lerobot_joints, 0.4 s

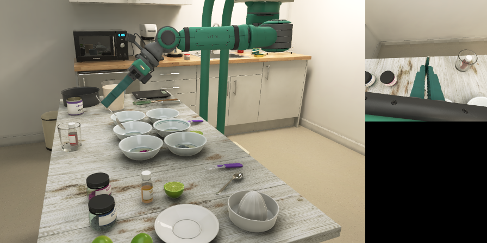R joints 22 93 92 78 101 42 -7, 424 -791 218, 3 -74 -67, -98 11 -16, 7. Camera 1318 -860 468, -88 32 -34, 34 94 1
{"j1.pos": 22.4, "j2.pos": 92.8, "j3.pos": 92.1, "j4.pos": 78.2, "j5.pos": 100.9, "j6.pos": 42.5, "j7.pos": -6.6, "grip.pos": 5}

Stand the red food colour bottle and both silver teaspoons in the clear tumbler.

{"j1.pos": 30.3, "j2.pos": 88.8, "j3.pos": 90.5, "j4.pos": 77.4, "j5.pos": 121.0, "j6.pos": 37.4, "j7.pos": -34.1, "grip.pos": 0}
